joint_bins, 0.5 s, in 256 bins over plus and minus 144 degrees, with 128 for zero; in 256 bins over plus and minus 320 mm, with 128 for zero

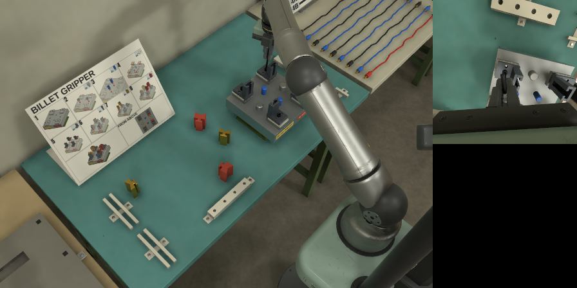R joints -3 50 -48 68 36 77 29, 629 -236 191, 0 -1 -100, -95 -32 0, 6. Torso joints 538. Base. Camera -17 663 1251, 40 -40 -82, -71 -71 0

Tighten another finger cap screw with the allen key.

125 132 118 128 136 132 181 1 128 128 128 128
